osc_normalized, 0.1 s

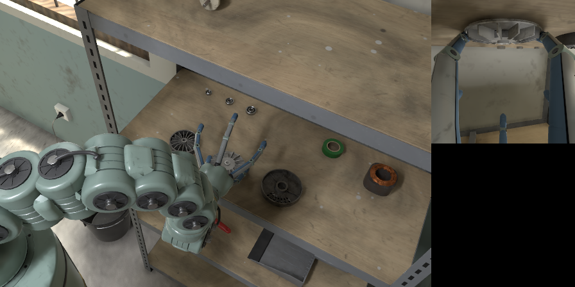R 618 -196 85, 96 20 -19, 3 61 79, 177, tips 0 -97 194, 92 -30 193, 55 76 193, -55 76 193, -89 -29 193. Camera -29 -488 984, 55 29 -79, 50 -86 3

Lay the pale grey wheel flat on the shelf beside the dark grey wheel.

[-0.011, -0.005, 0.059, -0.003, 0.063, 0.002, -0.99, 0.000, -0.002, -0.007, 0.009, -0.001, -0.006, 0.010, 0.004, -0.006, -0.009, 0.004, -0.006, -0.006, -0.002, -0.006]
